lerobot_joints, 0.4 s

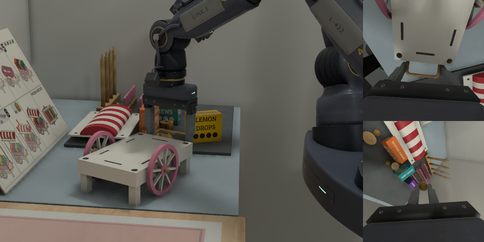R joints -15 5 -7 114 -71 59 -10, 458 -345 234, 43 -54 -72, 62 -40 67, 21. L joints -40 57 -8 75 -11 61 99, 483 -85 63, 0 0 -100, 84 -54 -1, 87. Torso joints 453. Base. Camera 546 1111 444, -7 -96 -28, -100 7 2
{"right_j1.pos": -15.0, "right_j2.pos": 5.1, "right_j3.pos": -6.7, "right_j4.pos": 113.6, "right_j5.pos": -70.7, "right_j6.pos": 58.9, "right_j7.pos": -10.3, "right_grip.pos": 19, "left_j1.pos": -40.1, "left_j2.pos": 56.8, "left_j3.pos": -8.3, "left_j4.pos": 74.8, "left_j5.pos": -10.8, "left_j6.pos": 61.0, "left_j7.pos": 98.6, "left_grip.pos": 79, "t1.pos": 452.6, "forward.pos": 0.0, "left.pos": 0.0, "turn_left.pos": 0.0}

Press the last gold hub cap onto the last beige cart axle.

{"right_j1.pos": -17.9, "right_j2.pos": 7.1, "right_j3.pos": -4.8, "right_j4.pos": 122.7, "right_j5.pos": -80.1, "right_j6.pos": 59.6, "right_j7.pos": -1.8, "right_grip.pos": 0, "left_j1.pos": -40.5, "left_j2.pos": 61.8, "left_j3.pos": -12.0, "left_j4.pos": 65.2, "left_j5.pos": -6.8, "left_j6.pos": 65.1, "left_j7.pos": 111.3, "left_grip.pos": 70, "t1.pos": 452.6, "forward.pos": 0.1, "left.pos": 0.0, "turn_left.pos": 0.0}
